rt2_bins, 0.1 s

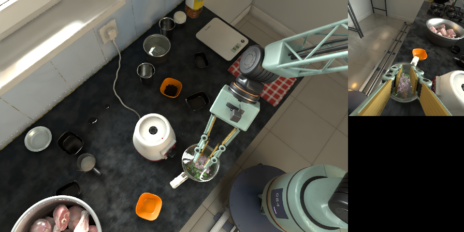R 521 -143 191, 39 60 -69, 84 -54 1, 25. Base. Camera 654 7 966, -5 -36 -93, -100 3 4

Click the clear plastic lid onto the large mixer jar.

0 128 128 128 128 128 128 240 128 128 128
